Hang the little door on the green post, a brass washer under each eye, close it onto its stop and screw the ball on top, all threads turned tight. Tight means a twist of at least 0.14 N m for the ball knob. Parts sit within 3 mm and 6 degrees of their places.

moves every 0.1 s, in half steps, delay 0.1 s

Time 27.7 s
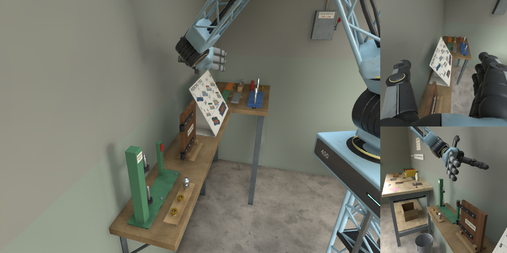C527 R512557522516532593598503482152t500408676i530590678m500590678r470590678e561462389

hold
Rr500503499
Rr500513494
Rr500520490
Rr500528483
Rr500522485
Rr500512490
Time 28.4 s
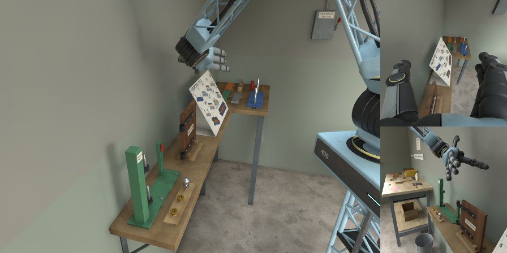C527 R513557522516532593598503482152t500408676i530590678m500590678r470615665e561462389

Rr500506494
Rr500504496
Rr500505495
R499506493498506504500t500504500i500497500m500497500
R500518482498514510500t500507500i500493500m500493500
R499532467497522518500t500510500i500490500m500490500
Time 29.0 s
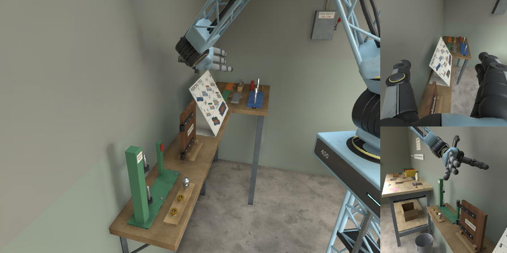C527 R513558521517533593598504481152t500408676i530589678m500589678r470620661e561462389

R499542457496530524500t500510500i500490500m500490500
R499546452494536528500t500510499i500490499m500490499
R502548452494538528500t500508499i500490499m500490499
R499548452494538528500t500507500i500489500m500489500
R499548452493538526500t500506500i500489500m500489500
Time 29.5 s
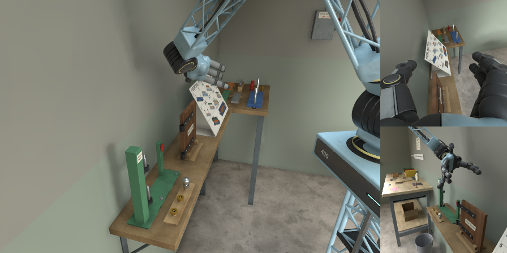C527 R513568511532540586587522457127t500423676i530573678m500573678r470619662e554467388

R499548452492538528500t500507500i500489500m500489500
R500546453492538528500t500508500i500489500m500489500
R500546453492540528500t500508500i500489500m500489500
R499544454492540525500t500509499i500488500m500488500
R497546456491540523500t500509500i500488500m500488500
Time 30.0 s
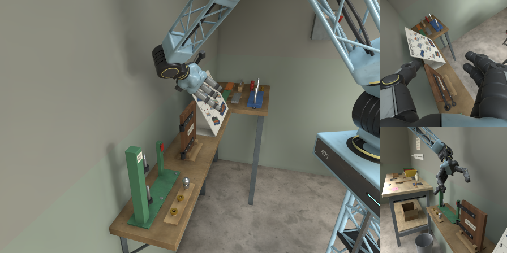C527 R513580499547554570561537430101t500432676i530557678m500557678r470619662e549471389

R499544457491540523500t500510500i500495500m500495500
R497544456491540523500t500510500i500495500m500495500
R497544456491540523500t500510500
R499544457491540523500t500510500
R498542460489540522500t500502500i500497500m500497500r500505495
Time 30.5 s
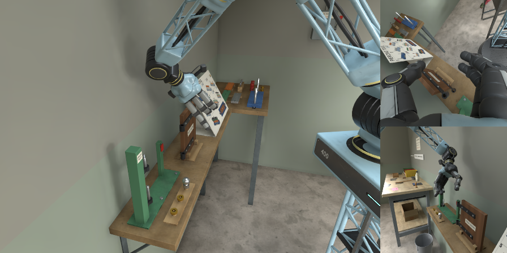C527 R512592487555568548526541412077t500445676i530546678m500546678r470619662e545474393

R498540460488542520500t500510499i500491499m500491499r500503498
R495540460488542520500t500502500i500499500m500499500r500506495e491508523
R495542460488542520500t500504500i500499500m500499500r500505495
R493540459488542520500t500501500i500504500m500504500
R494538461487544519500t500501500i500503500m500503500
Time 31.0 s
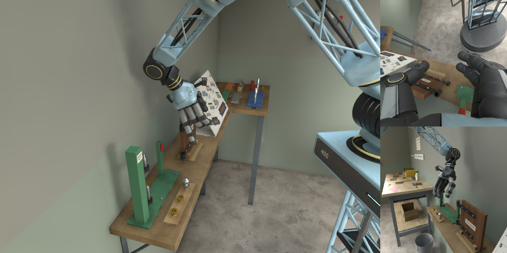C527 R512601477555580525490536407065t500453676i530541678m500541678r470623659e542476398

R492538462487544516500
R492538462487544516500
R490538462487542516500
R491536464486542514500
R490536462485544513500e496506529
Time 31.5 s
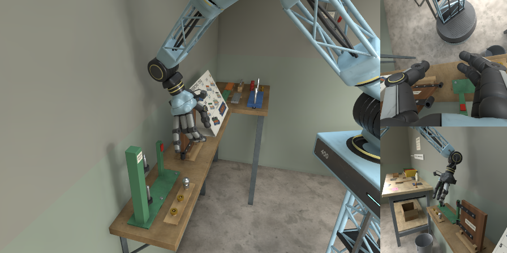C527 R509612465545589495448521417067t500454676i530544678m500544678r470624657e541477405

R488536463485544513500e496506529
R487536462485544513500e499506530
R488536463485544513500
R486536465483544511500
R485536466482544510500
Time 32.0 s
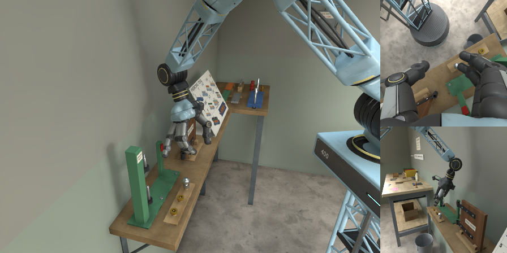C527 R505621456531591472422507438067t500454676i530544678m500544678r470624657e540479412

R484536464484544508500
R485536466482544507500
R483536467482544507500
R482536471481544505500e490518534
R482536471480544504500e488522533
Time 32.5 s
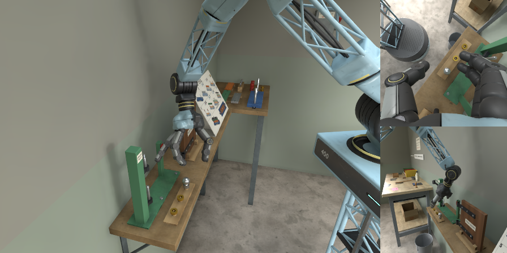C527 R500631446508586449403494475067t500454676i530544678m500544678r470624657e540482421

R482538471480542504500
R480540472480542501500
R478538477480542501500
R475540476477542501500
R478536479478536502500
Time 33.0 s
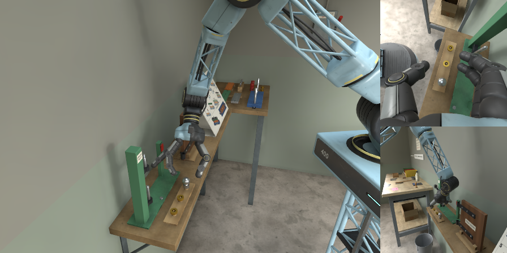C527 R494640438486576437401492512067t500454676i530544678m500544678r470624657e536488430

R483528486483528501500
R490516490490518500500
hold
R499502498
hold
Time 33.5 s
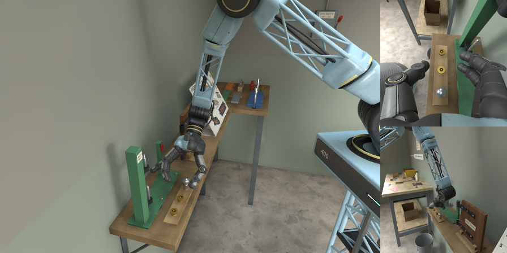C527 R490645435472568433406495534067t500454676i530544678m500544678r470624657e534494437

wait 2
R502508499t500502500i500498500m500498500
R500516497t500506500i500495500m500495500
R500526497t500509500i500491500m500491500
R499530498t500511500i500489500m500489500e483526504
R500536497t500512500i500488500m500488500e481530505
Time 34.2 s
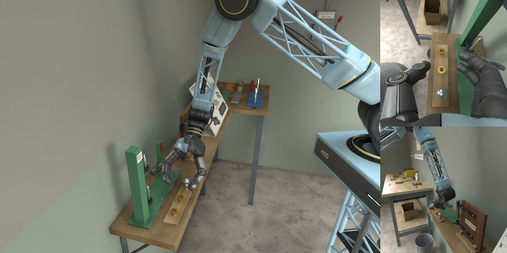C527 R490648435472568432406495534062t500456676i530541678m500541678r470624657e533496438

R500538497t500512500i500488500m500488500e482530507
R500538497t500512500i500488500m500488500e485530510
R500536497i500493500m500493500e485530510
R499530498t500504499i500498499m500498499r500499502e486526509
R499524498t500501500i500499500m500499500r500501500e489520506
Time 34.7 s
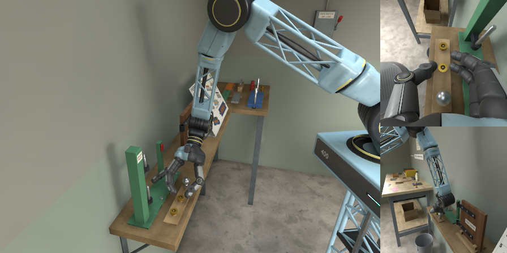C527 R490658434472568432406495534026t500474676i530523678m500523678r470624657e529504440

R500518500t500504500i500496500m500496500e494516505
R502514499i500497501m500497501e495512504
Rt500501500i500501500m500501500
R500504500t500502499i500500499m500498499r500499500
Rt500504498i500498499m500495498r500496503
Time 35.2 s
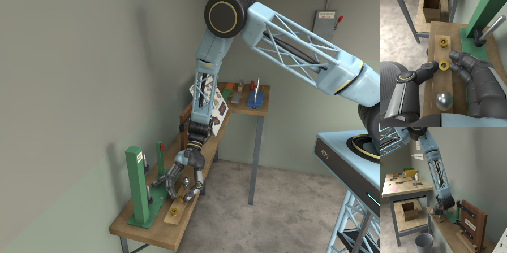C527 R490662434472568432406495534023t500477676i530521678m500523679r470624658e527507441

R500504500t500506498i500496499m500493498r500492506
Rr500493506
Rt500507498i500497499r500494505
Rm500493498r500494504
Ri500498499r500494504
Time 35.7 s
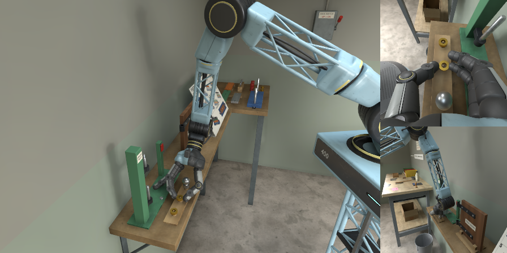C527 R489662434472568433406494534021t500477675i530518677m500522678r470615665e527507441

R502504499499500498500r500494504
Ri500499500m500492498
hold
R500498497
R500486497
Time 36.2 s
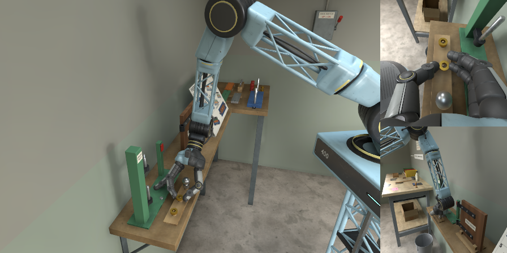C527 R489662434471568433406493534021t500478675i530516676m500522678r470611668e527507441

R495468497497506497500
R483452496499514498500
R471444493499524498500t500503500i500501501m500493498
R461446490499532498500t500501500i500503501m500495498r500506496
R453452490497536500500r500508495e523454471
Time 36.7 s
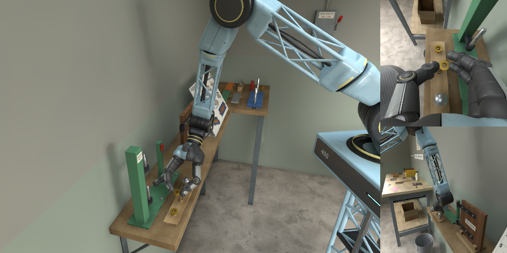C527 R486653433466568435409494542021t500478675i530516676m500522678r470604673e531499439

R450454489498538501500t500503499i500501500m500494498r500509494
R447456486500538500500t500504499i500499500r500506496
R449458485499538498500t500505498m500494498r500502499
R447462479499538498500t500506498i500498499m500493498r500499501
R446468472500536500500t500507498i500498499r500498501
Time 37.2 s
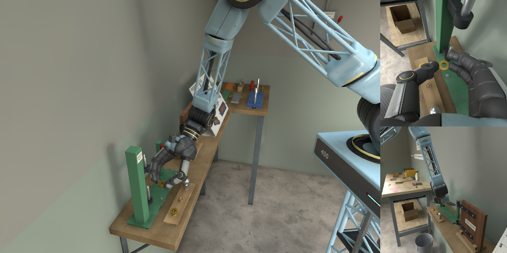C527 R473642431447568449427496569021t500477676i530517677m500522678r470611668e537488431

R452476470501530502500m500492497r500498501
R466490471501520502500
R480498482503512500500t500505499m500492498r500502499
R491500492t500504499i500500501
Rt500501499i500502501m500494498r500505496
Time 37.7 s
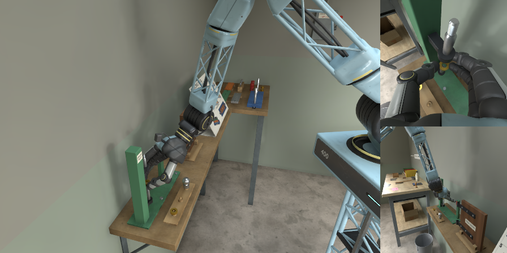C527 R463638425438568462444496583021t500478676i530516676m500522678r470604673e539483422

R500500500m500494498r500506496
Rt500502499r500507495
hold
Rm500496499r500506496
hold
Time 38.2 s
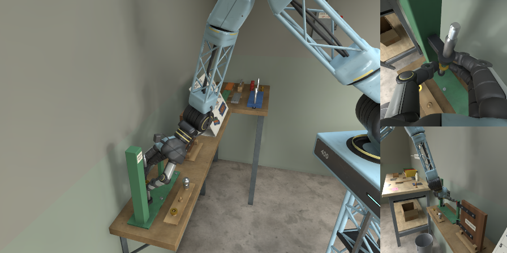C527 R463637425437568463445495583022t500477676i530518677m500522678r470609669e539483422

hold
R504506499
R508510501
R508516501
R504516502
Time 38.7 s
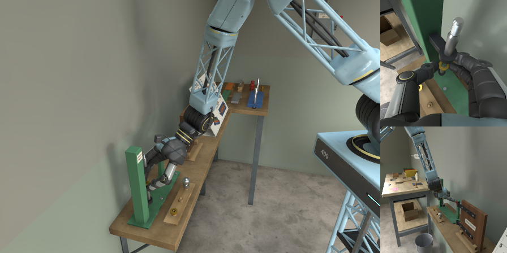C527 R463638425437568463445495583022t500477676i530518677m500522678r470614666e539483422

R500522500
R500528500
R500536500
R500540500
R500542500
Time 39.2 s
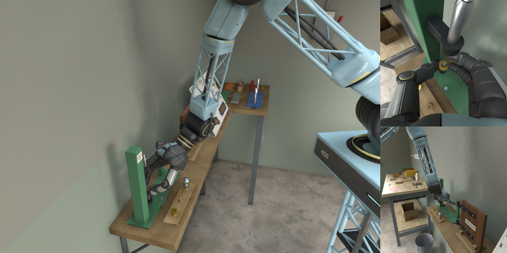C527 R464645425437568463445495583022t500477676i530518677m500522678r470614666e535488423

R500540500
R500530500
R500520500
hold
hold
